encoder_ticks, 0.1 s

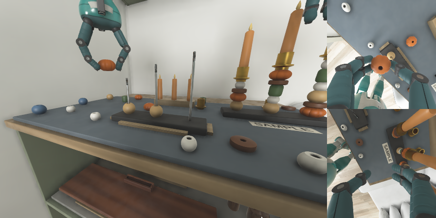R joints 152 98 -91 118 -59 105 -85, 387 -297 253, 1 -1 -100, 75 -66 1, 46, tips 0 -32 146, 12 31 147, -12 31 147. L joints 134 62 -85 96 -69 92 -4, 513 122 168, -1 0 -100, 38 -92 -1, 36, tips 0 27 145, 12 -27 146, -12 -26 147. Torso joints 362. Base. Head -4 16. Camera 186 -6 132, 96 -7 -27, -7 -100 0
3783,3165,1013,3394,1382,3238,1085,46,0,-32,146,12,31,147,-12,31,147,3572,2748,1082,3146,1267,3092,2005,36,0,27,145,12,-27,146,-12,-26,147,362,0,0,2048,2003,2226

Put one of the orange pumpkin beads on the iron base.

3783,3165,1013,3394,1383,3238,1085,47,0,-33,146,12,31,147,-12,31,147,3611,2686,1093,3102,1290,3114,2105,21,0,21,144,12,-22,146,-12,-22,146,362,0,0,2048,2003,2226
